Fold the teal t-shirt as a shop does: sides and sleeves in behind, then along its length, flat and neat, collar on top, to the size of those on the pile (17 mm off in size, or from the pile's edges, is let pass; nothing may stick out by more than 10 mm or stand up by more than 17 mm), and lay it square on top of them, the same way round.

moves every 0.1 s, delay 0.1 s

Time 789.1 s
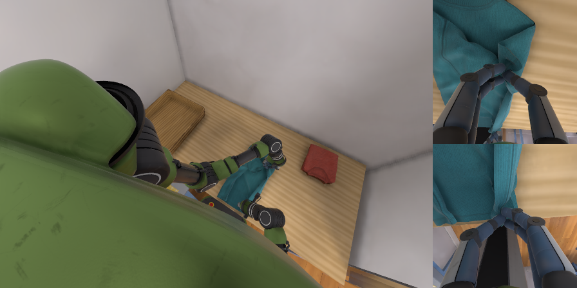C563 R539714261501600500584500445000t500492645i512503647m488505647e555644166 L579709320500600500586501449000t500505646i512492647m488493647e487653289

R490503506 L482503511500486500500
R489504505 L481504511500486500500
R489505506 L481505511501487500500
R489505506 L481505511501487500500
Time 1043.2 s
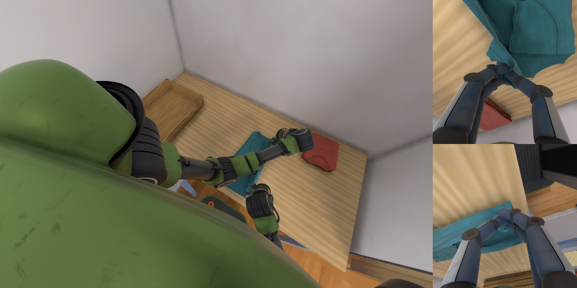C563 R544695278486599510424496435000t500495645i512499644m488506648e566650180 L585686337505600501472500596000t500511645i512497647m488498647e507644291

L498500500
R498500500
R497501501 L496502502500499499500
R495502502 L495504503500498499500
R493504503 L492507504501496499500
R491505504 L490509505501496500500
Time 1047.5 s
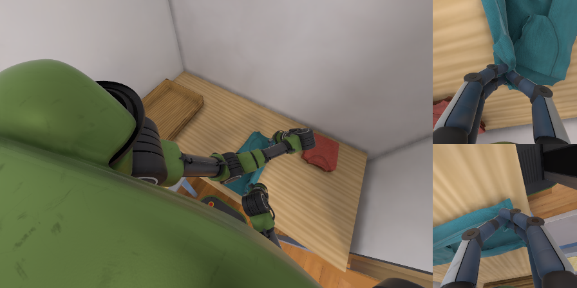C563 R544699278489599508424497435000t500495645i512499644m488506648e566650180 L585692337500600500441500581000t500511645i512497646m488498647e515638294

R515507490500501499500 L524512483
R514508491 L523515484
R513509491m500477488 L522517485
R511510492 L520519486
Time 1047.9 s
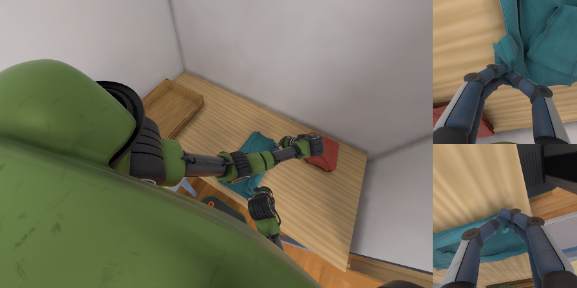C563 R550701274489599508423497436000t500496645i512499644m488506648e564647175 L594697331499600500441500581000t500511645i512497646m488498647e523632293

R509509494 L517518487
R507508495 L513515489
R504505496 L508510493
R502503498 L504505496
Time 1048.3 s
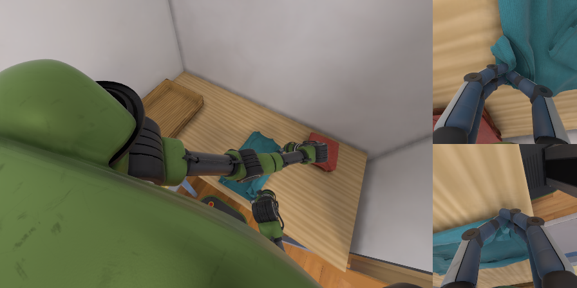C563 R553704272489599508423497436000t500496645i512499644m488506648e562646172 L599703327499600500441500581000t500511645i512497646m488498647e528627293

hold
hold
hold
L499499500
hold
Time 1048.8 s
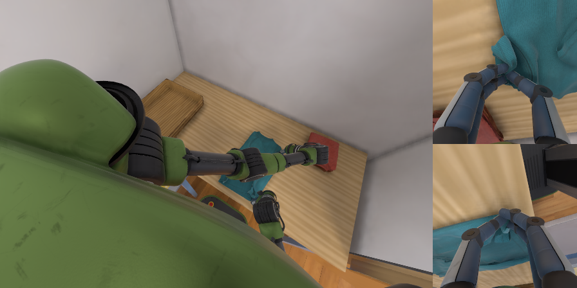C563 R554705272489599508423497436000t500496645i512499644m488506648e562646171 L601704326500600500441500581000t500511645i512497646m488498647e530625292

hold
R498499500 L499499500
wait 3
R498499500 L498498500
L497497501
R496497501 L494495503
R495496502 L491491505
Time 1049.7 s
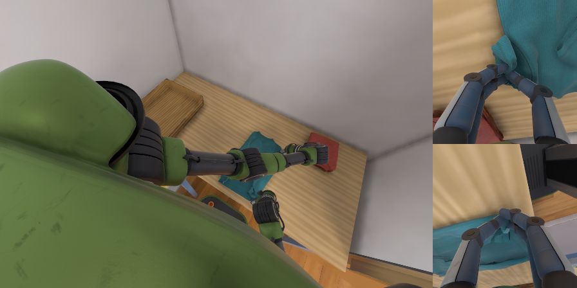C563 R553705272489599508423497436000t500496645i512499644m488506648e562646172 L601704327500600500441500581000t500511645i512497646m488498647e529626293

R492493504 L487487507
R491492505500499501500 L484484509501500500500
R489491506 L482482510
R488491506 L481482511
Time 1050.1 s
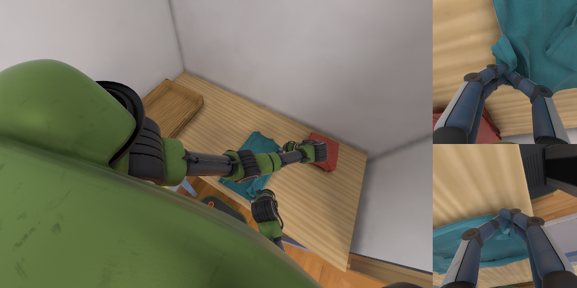C563 R552703273489599508423497436000t500496645i512499644m488506648e563647173 L597700329500600500441500581000t500511645i512497646m488498647e525630293

R487491507 L479483512
R486492507 L478485513
R485493508 L478487514
R485495508 L477489514
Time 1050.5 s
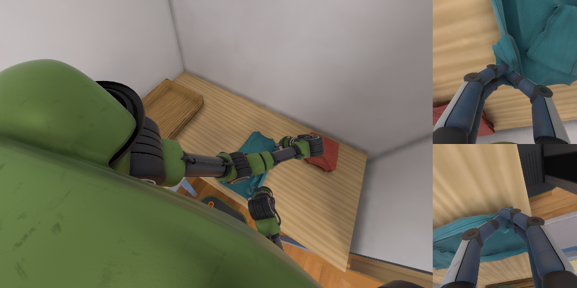C563 R548700276488599508424497435000t500496645i512499644m488506648e565648177 L591694333500600500441500581000t500511645i512497646m488498647e519636293

R485497509 L477493514
R484500509 L476498515
R484503508 L476503514
R484505508 L477507515
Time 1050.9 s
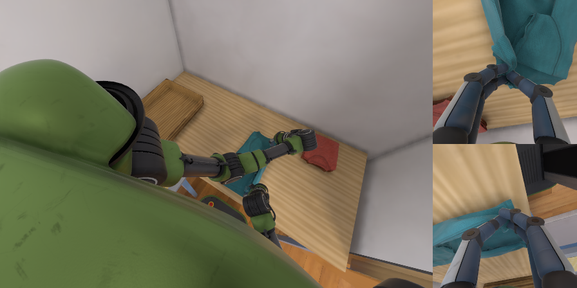C563 R542699279488599508424497435000t500496645i512499644m488506648e566651184 L582692339500600500441500581000t500511645i512497646m488498647e511641294

R485506507 L478510514
R486507507 L479513513
R487508506 L480515512
R489508505 L482516510
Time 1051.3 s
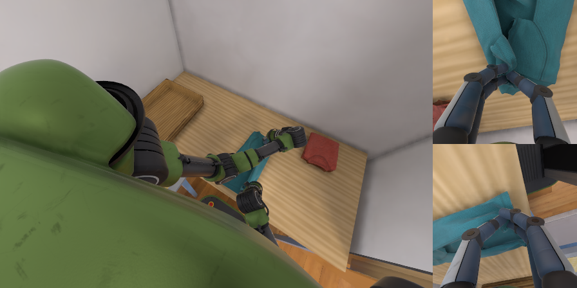C563 R538701281488599508424496435000t500496645i512499644m488506648e566652187 L576695343500600500441500581000t500511645i512497646m488498647e507643295

R491507504 L485515509
R493506503 L488512507
R495504502 L492508504
R497502501 L495505502
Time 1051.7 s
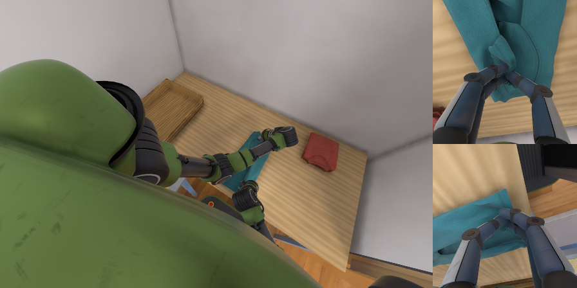C563 R535704283488599508424496435000t500496645i512499644m488506648e566653190 L571700347500600500441500581000t500511645i512497646m488498647e503645295

R498501500
hold
hold
hold
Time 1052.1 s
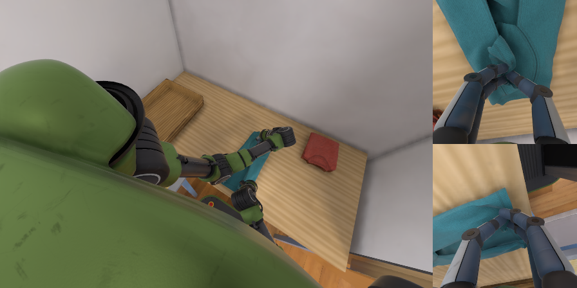C563 R534705283488599508424496435000t500496645i512499644m488506648e566653191 L570702347500600500441500581000t500511645i512497646m488498647e502646295

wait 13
R500499500 L500498499
R500498499 L502496498
R503496498 L507492495
R505493496 L512487491
R508491495 L517484487
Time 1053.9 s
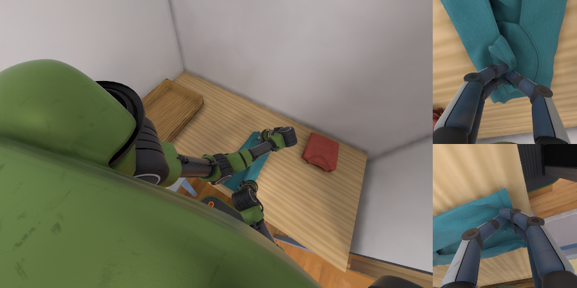C563 R535704283488599508424496435000t500496645i512499644m488506648e566653190 L571700346500600500441500581000t500511645i512497646m488498647e503645295

R509490494500500499500 L521483485
R511492492 L524484483
R512492492 L525487483
R513494492 L526491482
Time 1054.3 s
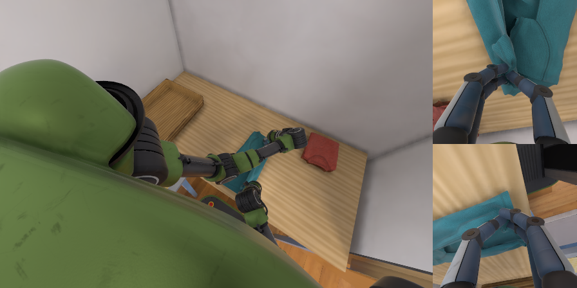C563 R538701281489599508424497435000t500496645i512499644m488506648e566652187 L579695341500600501441499581000t500511645i512497646m488498647e508643295

R512496492 L525497482499500500500
R512498491 L526502482
R512500491 L525507482
R512502491 L524512483
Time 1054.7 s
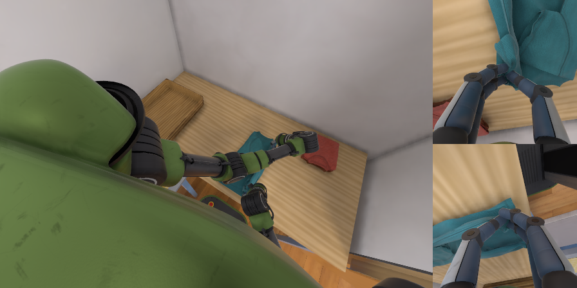C563 R543700278489599508424497435000t500496645i512499644m488506648e566651183 L588694335499600500441500581000t500511645i512497646m488498647e516638294

R512503492 L521516484
R510504493 L518518487
R509504495 L515517489
R506503496 L510513492
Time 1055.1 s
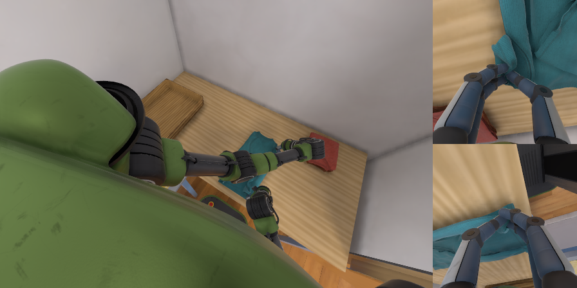C563 R547701276489599508424497435000t500496645i512499644m488506648e565649178 L595700330499600500441500581000t500511645i512497646m488498647e523632293

L506507495
L501502499
R497499500 L497498501
R495498502 L491494504
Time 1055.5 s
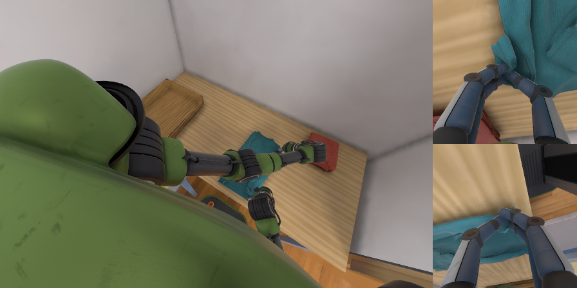C563 R549701275489599508424497435000t500496645i512499644m488506648e565648176 L598703329500600500441500581000t500511645i512497646m488498647e527629293

R492497504 L487490508
R489496505 L483487511
R488496506 L480486512
R487497507 L478487513
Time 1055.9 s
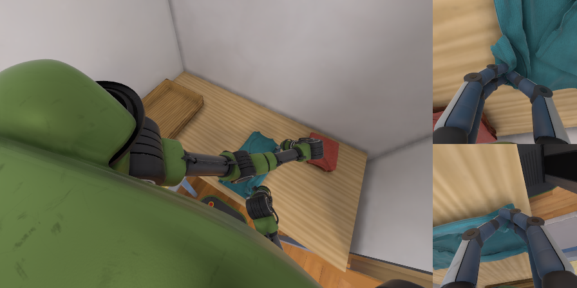C563 R546701276489599508424497435000t500496645i512499644m488506648e565649178 L594699331500600500441500581000t500511645i512497646m488498647e523633293

R486498508 L476489514
R486500507 L475493515
R485501508 L476497515
R485503508 L476503515
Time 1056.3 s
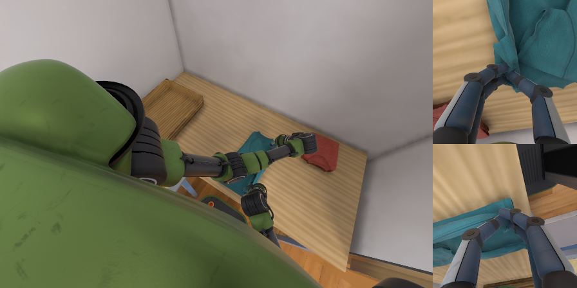C563 R542700279489599508424497435000t500496645i512499644m488506648e566651183 L586696336500600500441500581000t500511645i512497646m488498647e516638294

R485506508 L477507514
R486508507 L478511514
R487509506 L479514513
R489509505 L481515511
